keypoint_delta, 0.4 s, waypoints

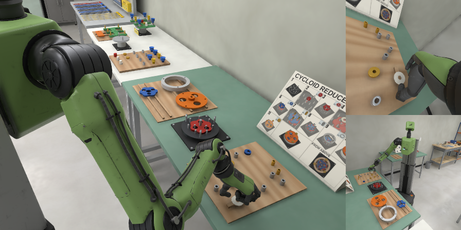R 228 699 541, 2 100 -2, 96 -2 -26, 30, tips 16 16 107, 16 78 107, 6 43 74, -10 40 66. Base. Camera 1570, 1 56 83, 100 -2 0

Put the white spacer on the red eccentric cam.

R504519501490499505498502503t500500500i500499500m500500500r500500500 B500500500
